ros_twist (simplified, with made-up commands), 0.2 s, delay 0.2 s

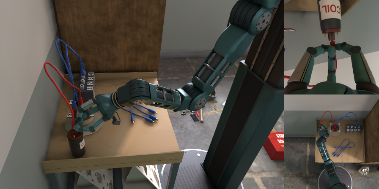R 691 56 149, 93 12 -34, 9 83 55, 8, tips 0 -7 149, 15 8 150, 12 -7 130. Base. Camera 660 632 705, -26 -74 -62, -96 29 5

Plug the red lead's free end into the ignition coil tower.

twist: {linear: {x: -0.006, y: 0.007, z: -0.002}, angular: {x: 0.00, y: 0.00, z: 0.00}}
gripper: {position: 0.007}
thumb: {thumb_x: 0.000, thumb_y: -0.002, thumb_z: -0.006}
index: {index_x: 0.000, index_y: 0.000, index_z: 0.000}
middle: {middle_x: 0.000, middle_y: 0.000, middle_z: 0.000}
cmd_vel: {linear: {x: 0.000, y: 0.000}, angular: {z: 0.00}}
